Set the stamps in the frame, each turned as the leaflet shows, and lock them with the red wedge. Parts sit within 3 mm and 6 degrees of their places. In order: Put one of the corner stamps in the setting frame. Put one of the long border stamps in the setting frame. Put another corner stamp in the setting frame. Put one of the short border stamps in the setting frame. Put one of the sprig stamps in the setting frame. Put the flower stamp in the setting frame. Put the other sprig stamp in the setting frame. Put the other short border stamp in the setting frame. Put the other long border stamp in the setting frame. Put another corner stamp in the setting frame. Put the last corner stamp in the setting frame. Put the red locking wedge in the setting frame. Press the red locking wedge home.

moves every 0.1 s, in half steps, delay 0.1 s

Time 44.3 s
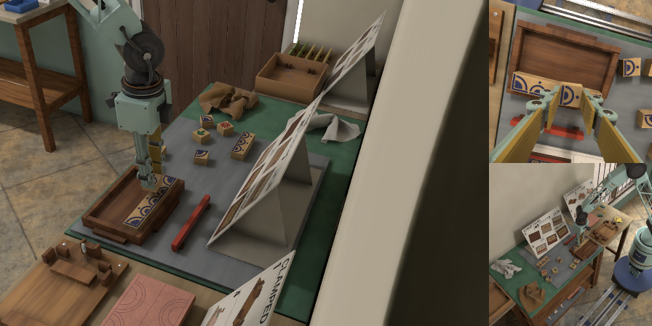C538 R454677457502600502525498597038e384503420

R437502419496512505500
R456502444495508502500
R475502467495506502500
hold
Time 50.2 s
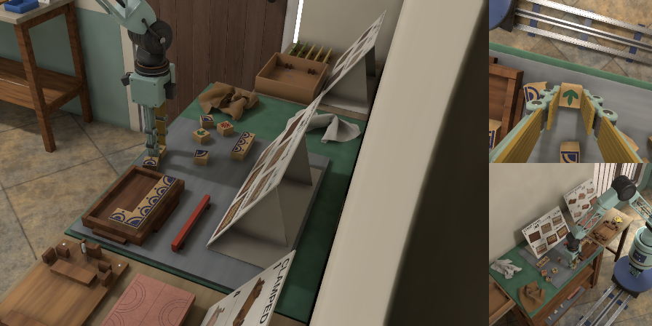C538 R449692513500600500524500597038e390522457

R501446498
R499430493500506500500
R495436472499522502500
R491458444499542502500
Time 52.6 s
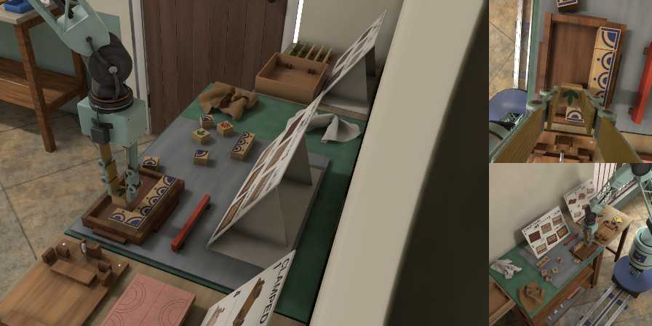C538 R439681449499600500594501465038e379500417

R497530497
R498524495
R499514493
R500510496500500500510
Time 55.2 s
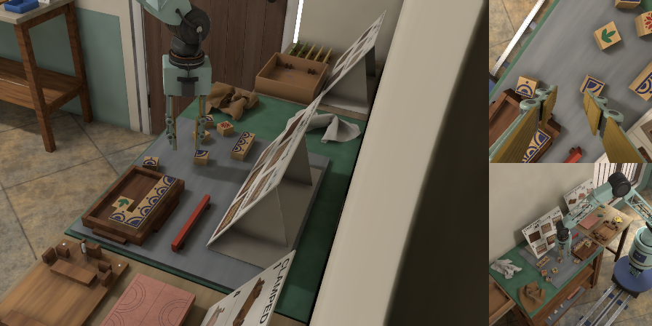C538 R473680507498600498598502521051e399524449

R571504619504468495500
R570506621506468496500
R571508619506468496500
R564514610506470496500
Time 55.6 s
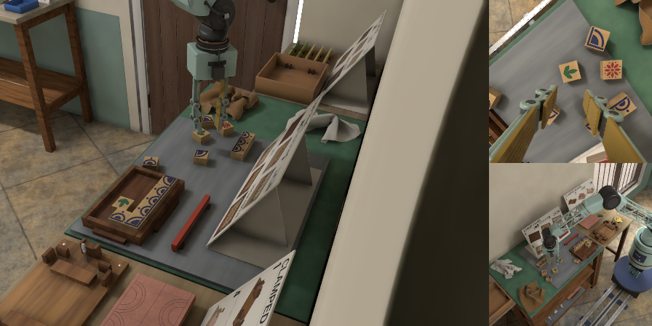C538 R486681529498600498591502541051e408541463

R557518596504474495500
R541518567504482495500
R523514538506490496500
R510504513
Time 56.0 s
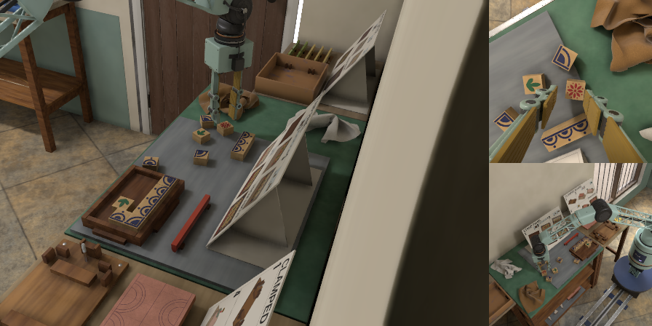C538 R498684549499600498581502558051e415560475

R505502504503498497500
hold
hold
R500512500
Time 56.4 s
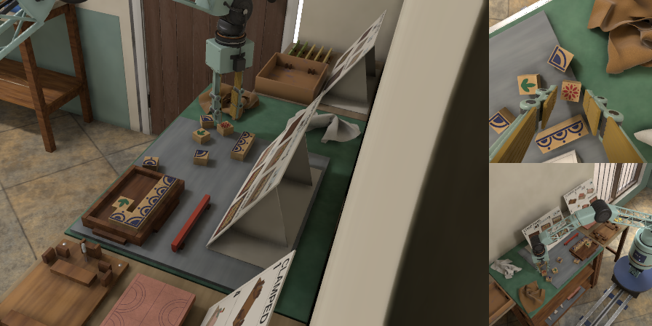C538 R499684550500600499580501559051e416561476

R501524503
R501534503
R499530502
R500522500
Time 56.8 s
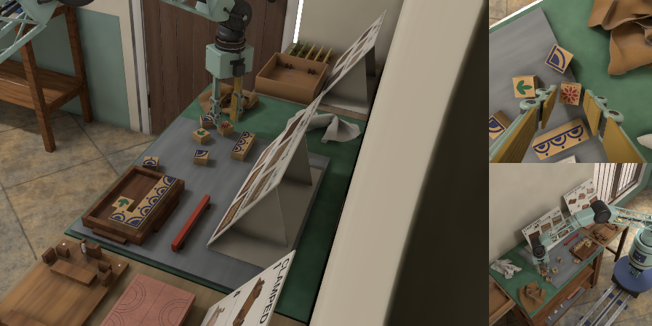C538 R499689550500600499580500559051e417563476

R500518500
R500510500
hold
R500500500
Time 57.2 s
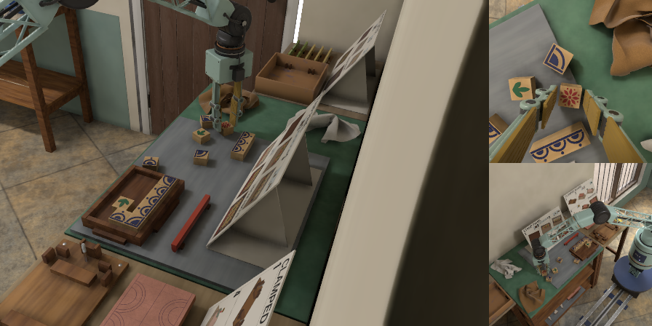C538 R499692550500600499580500559051e417564477

R500500500500500500476
hold
hold
hold
hold
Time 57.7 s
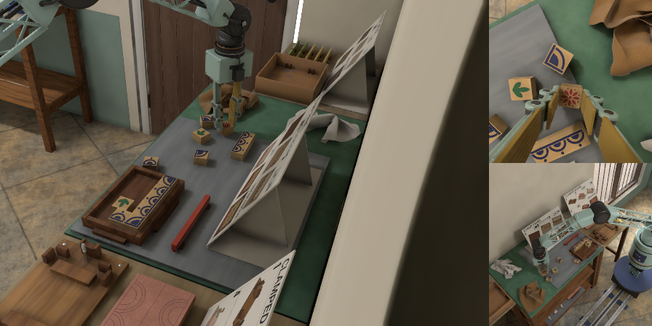C538 R499692550500600499580500559039e417564477

hold
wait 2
R500488500
R500474500
R499446497
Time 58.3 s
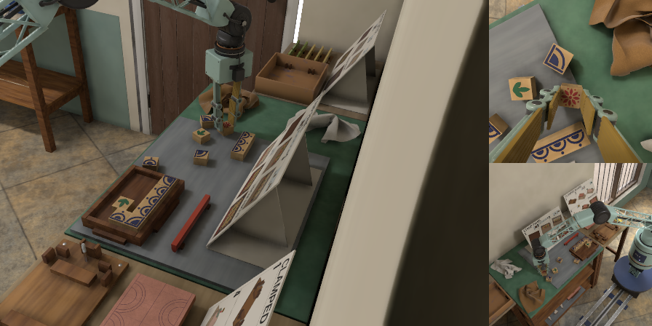C538 R499692550500600500580500559038e417564477

R496428494500502500500
R485432474500508500500
R470456453499514502500
R453482421499524502500
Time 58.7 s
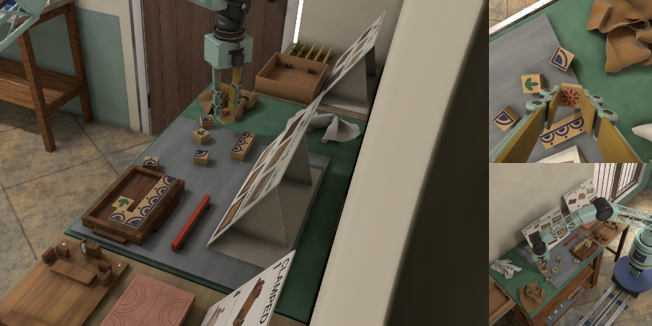C538 R497679548501600500582499558038e414556474

R439492398499532502500
R431496386499536502500
R427496384498536504500
R427498384496534505500
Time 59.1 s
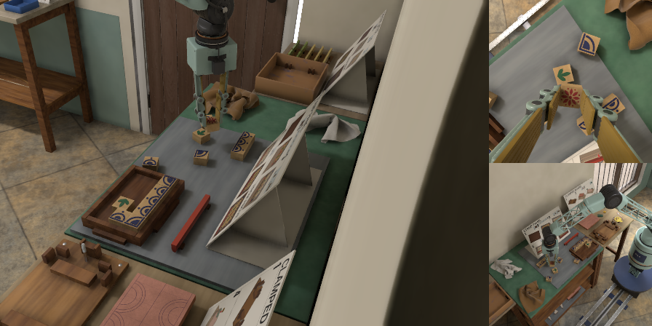C538 R488677532502600501591498542038e405536460

R430498383496534505500
R429498385496536505500
R429498385496536505500
R430500383495536507500
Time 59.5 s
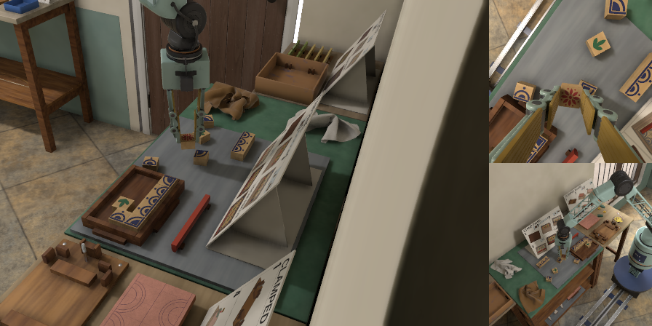C538 R471677504502600502599498514038e395519446

R430500383495536507500
R430500383494536504500
R431498386494534504500
R436500395496532505500
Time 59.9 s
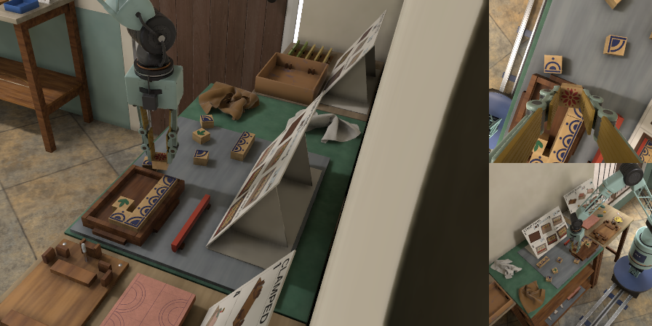C538 R456677480502600502599499487038e386508432

R444502407496528505500
R462502436494520504500
R480502465494512504500
R494502489
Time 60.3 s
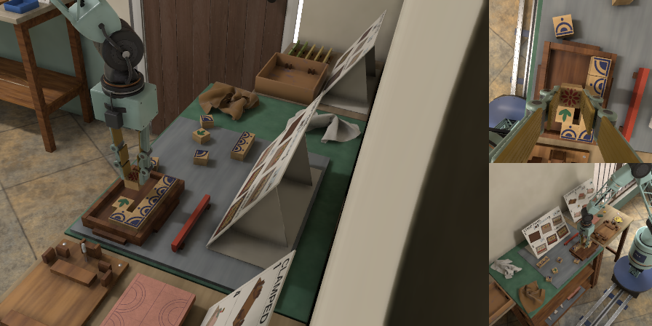C538 R444677460501600502594499467038e378501421

R501502498
hold
hold
R502514501
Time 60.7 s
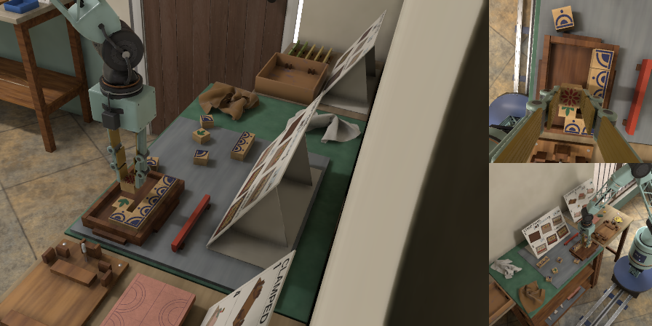C538 R443677459499600499594500465038e379501421

R500530500
R500540500501500498500
R500536500
R499530497
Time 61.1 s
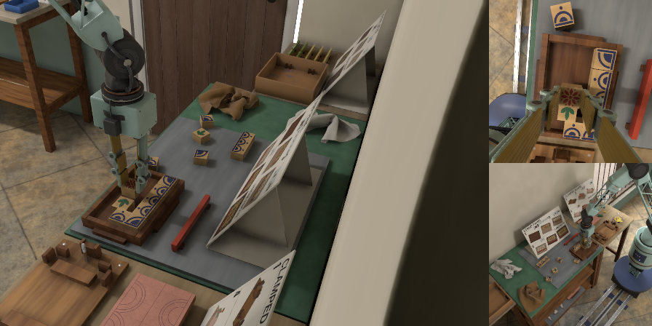C538 R443682459499600500594500465038e382503423

R498522495
R498514495
R500508496500500500510
R499504497500500500505
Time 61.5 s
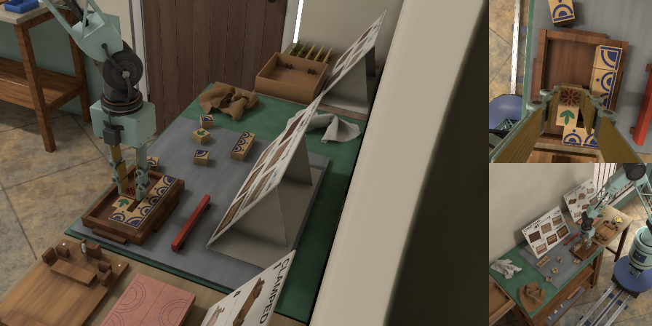C538 R443687458500600500594500465038e385505425

hold
hold
hold
hold
R500490500
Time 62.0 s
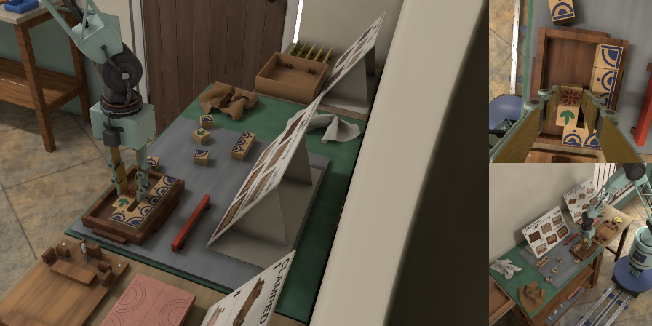C538 R443688458500600500594500465043e385505425

R501478503500496500500
R506466516500484500500
R516464533500468500500
R530476558499442502500
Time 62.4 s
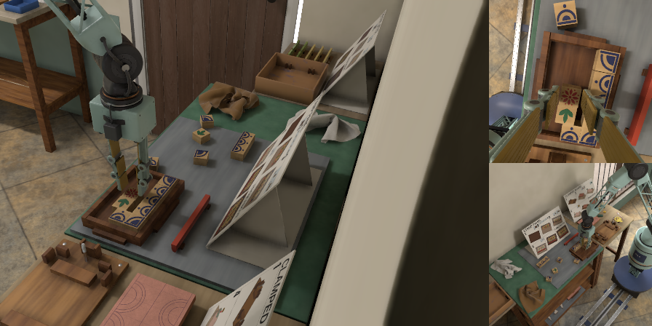C538 R444683460501600500596499473043e383504424

R540492580499420502508
R543504592499412502500
R541502592500410500500
R544502590503410499500
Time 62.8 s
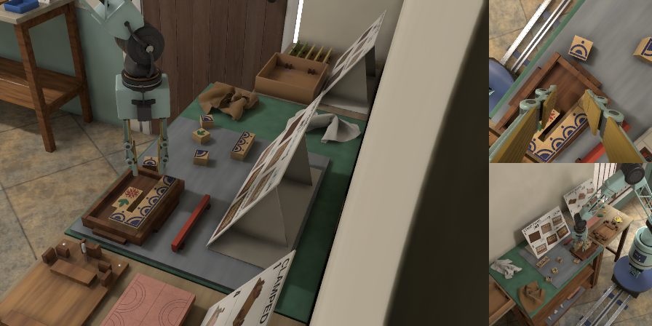C538 R451681476499600499596501529051e386508431

R544502590504410500500
R544502590504410500500
R542502590503412497500
R544502590503410497500
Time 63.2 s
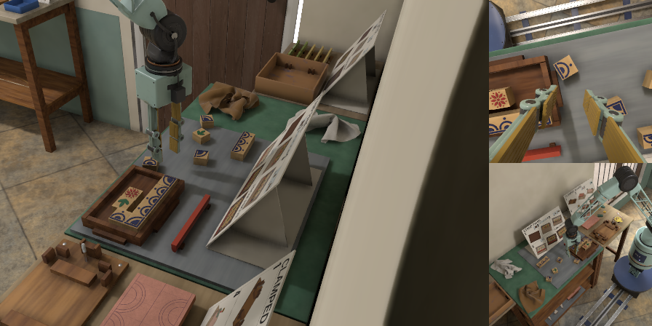C538 R459681493499600498564502577051e392515442

R544502590504410500500
R545502589504412500500
R542504590505412498500
R542504590503412497500
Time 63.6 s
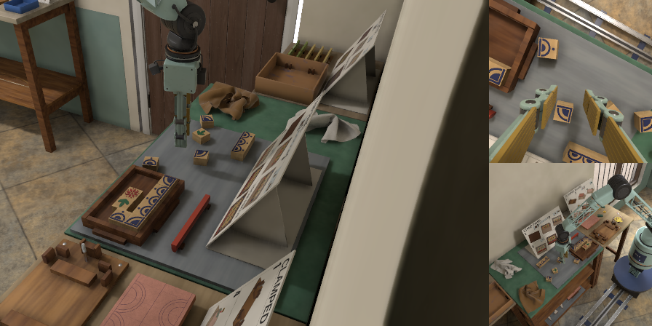C538 R469681512499600498503502600051e397525453

R542508590503412497500
R540514589503414497500
R537518572505428498500
R523514547505454498500
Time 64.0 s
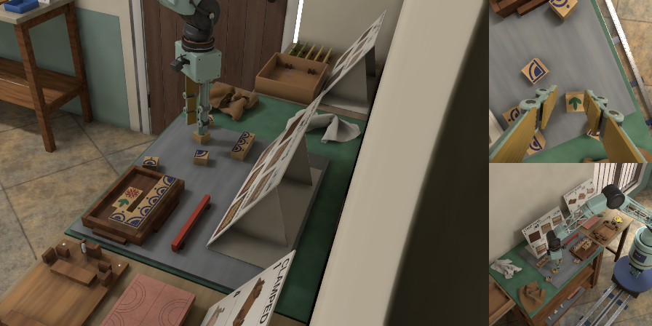C538 R478682532499600498436501577051e403537464

R512508523503478497500
hold
hold
R501500498503500499500
